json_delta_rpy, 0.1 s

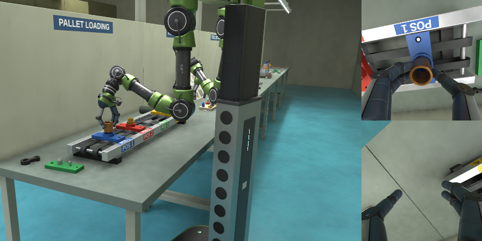R 401 -434 168, 0 0 -100, 21 98 0, 80, tips 0 -49 145, 12 48 147, -12 48 147. L 350 404 141, 0 -2 -100, 0 100 -2, 33, tips 0 26 145, 12 -24 146, -12 -25 147. Base. Camera -764 1326 525, 58 -78 -24, -80 -61 3

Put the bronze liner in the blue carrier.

{"right": {"grip": 0.64}, "left": {"position": {"x": 0.6, "y": -0.3, "z": -1.8}, "rotation": {"roll": -0.1, "pitch": -0.4, "yaw": 0.0}, "grip": 0.15}}
